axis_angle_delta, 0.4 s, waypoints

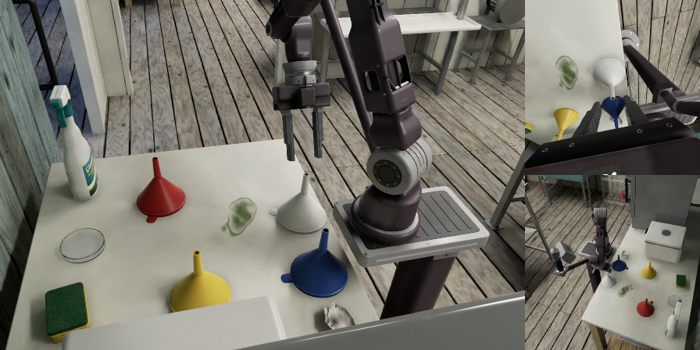R 211 -187 165, 0 45 -89, -100 0 0, 50. Camera 487 527 692, -20 -77 -61, -97 23 3

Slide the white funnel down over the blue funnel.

position: -0.1 1.4 -3.2; rotation: -0.03 0.99 -0.16 0.3
